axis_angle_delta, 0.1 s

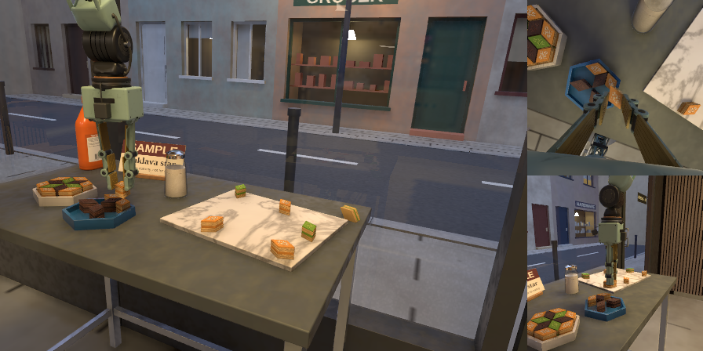R 648 125 118, 1 -1 -100, 27 -96 2, 33. Base. Camera -41 -590 420, 88 39 -28, 42 -91 5

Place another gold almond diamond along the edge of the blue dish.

position: -2.4 5.0 -0.2; rotation: 0.36 0.34 -0.87 2.9; gripper: 3.3
base: 0.0 0.0 0.0
